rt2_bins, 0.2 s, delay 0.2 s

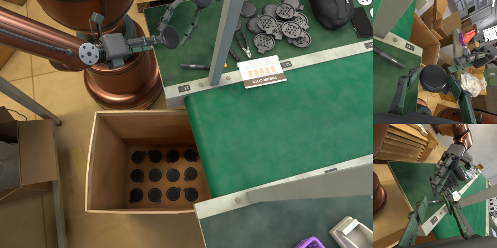R 429 -164 933, 31 79 -53, 65 23 72, 48. L 457 -73 902, -15 -82 -56, -64 -36 69, 82. Camera 762 -535 1593, -15 28 -95, 87 50 2

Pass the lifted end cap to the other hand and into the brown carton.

0 133 139 121 125 126 124 166 128 128 128 128 128 128 122
